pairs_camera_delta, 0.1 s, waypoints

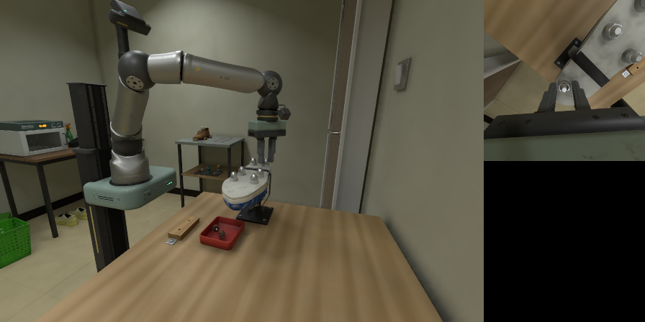R 77 -6 691, -1 97 25, -87 11 -48, 27. Base. Camera 348, 1 -97 -25

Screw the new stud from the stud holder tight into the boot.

position x=+0 y=+0 z=+0 rotation rx=+0.2 ry=-3.1 rz=-0.8 | base forward=+0 left=-1 turn_left=+0.0
